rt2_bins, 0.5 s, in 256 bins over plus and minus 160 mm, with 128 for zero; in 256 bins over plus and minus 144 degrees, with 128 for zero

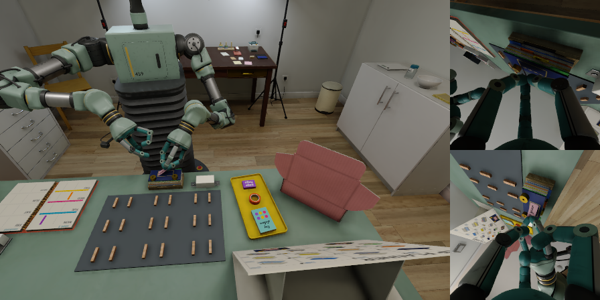R 497 -29 131, 47 53 -71, -82 56 -12, 10, tips 0 0 147, 16 10 109, -17 10 108. L 517 32 76, 53 -59 -62, -10 67 -73, 0, tips 0 11 145, 5 0 144, -6 -3 145. Base. Camera 1114 117 627, -75 18 -64, 23 97 1

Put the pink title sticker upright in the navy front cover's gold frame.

0 128 128 128 128 128 128 238 128 128 128 128 128 128 128 128 128 129 131 122 128 128 128 255 128 128 128 128 128 128 128 128 128 128 128 128
